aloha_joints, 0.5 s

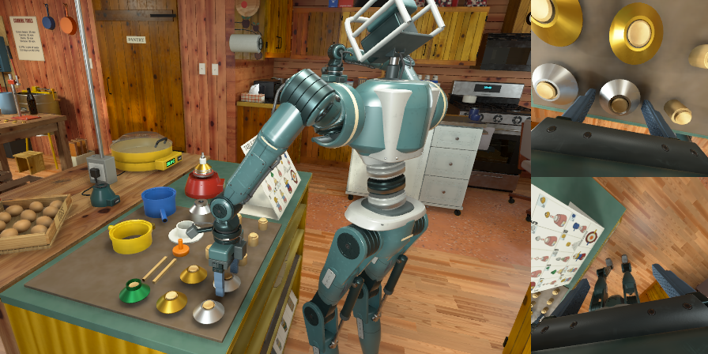R joints 119 38 -93 106 -63 98 -110, 395 -131 376, 0 0 -100, 0 -100 0, 110. L joints 62 132 -124 108 -83 33 5, -4 580 32, 0 0 -100, 64 -77 0, 81. Torso joints 484. Base. Camera -599 882 566, 77 -53 -36, -56 -83 3
[1.083, 2.310, -2.163, 1.877, -1.446, 0.573, 0.082, 0.74, 2.085, 0.655, -1.626, 1.848, -1.106, 1.706, -1.928, 1.00, 0.484, 0.000, 0.000, 0.000]

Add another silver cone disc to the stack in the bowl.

[1.085, 2.306, -2.169, 1.874, -1.449, 0.568, 0.085, 0.39, 2.085, 0.654, -1.626, 1.848, -1.106, 1.706, -1.928, 1.00, 0.484, 0.000, 0.000, 0.000]
